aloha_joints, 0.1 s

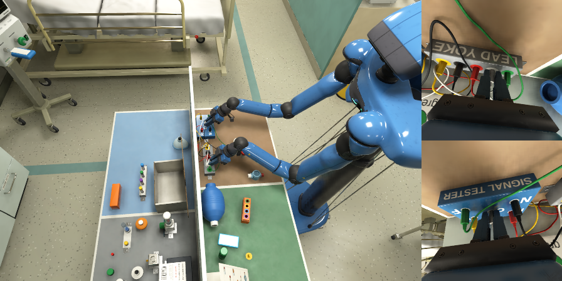R joints -10 26 73 7 -60 -11, 716 -78 56, 61 22 -76, -34 94 0, 13. L joints -11 11 96 -20 -72 31, 622 181 58, 61 22 -76, -34 94 0, 13. Torso joints 704. Base. Camera 502 883 1338, 10 -55 -83, -97 -25 4
[-0.200, 0.186, 1.683, -0.357, -1.264, 0.547, 0.13, -0.175, 0.456, 1.280, 0.124, -1.047, -0.195, 0.13, 0.704, 0.000, 0.000, 0.000]

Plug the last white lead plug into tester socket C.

[-0.194, 0.199, 1.658, -0.340, -1.281, 0.539, 0.00, -0.175, 0.470, 1.250, 0.124, -1.064, -0.193, 0.00, 0.702, 0.000, 0.000, 0.000]
